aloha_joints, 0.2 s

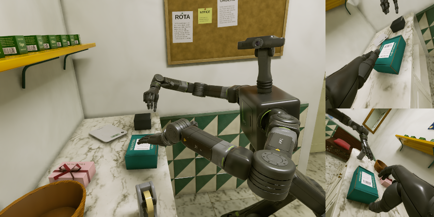R joints 88 48 -63 71 135 -71 -59, 568 -191 196, 10 49 -87, 17 85 50, 75, tips 15 2 125, 23 92 125, 7 91 125, -10 40 66, -21 40 59. L joints 102 64 -89 110 95 -45 0, 509 185 122, 16 -17 -97, -67 71 -23, 30, tips 56 -104 74, 27 -145 96, 4 -153 102, -18 -144 98, -40 -122 85. Torso joints 242. Base. Camera 420 964 608, 7 -94 -34, -100 -5 -7
[1.772, 1.111, -1.551, 1.921, 1.663, -0.787, -0.002, 0.31, 0.056, -0.104, 0.074, 0.027, -0.145, 0.096, 0.004, -0.153, 0.102, -0.018, -0.144, 0.098, -0.040, -0.122, 0.085, 1.540, 0.840, -1.104, 1.233, 2.350, -1.243, -1.032, 0.78, 0.015, 0.002, 0.125, 0.023, 0.092, 0.125, 0.007, 0.091, 0.125, -0.010, 0.040, 0.066, -0.021, 0.040, 0.059, 0.242, 0.000, 0.000, 0.000]

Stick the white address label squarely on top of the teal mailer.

[1.798, 1.210, -1.529, 1.948, 1.694, -0.854, -0.011, 0.31, 0.056, -0.104, 0.074, 0.027, -0.146, 0.095, 0.004, -0.154, 0.102, -0.018, -0.144, 0.098, -0.040, -0.122, 0.085, 1.554, 0.850, -1.125, 1.227, 2.369, -1.247, -1.044, 0.78, 0.015, 0.002, 0.124, 0.023, 0.092, 0.125, 0.007, 0.092, 0.125, -0.010, 0.040, 0.066, -0.021, 0.040, 0.058, 0.243, 0.000, 0.000, 0.000]
